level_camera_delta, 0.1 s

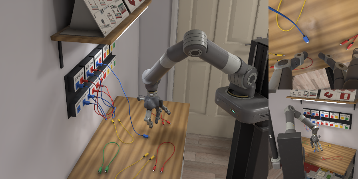R 122 972 1623, 8 100 -5, 58 -1 82, 34, tips 0 -30 176, 30 125 157, 0 27 178, -30 125 157. Base. Camera 1852, 0 42 91, 100 -1 0

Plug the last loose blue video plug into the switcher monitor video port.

R488516494501485498499t500500500i500500500m500500500r500500499
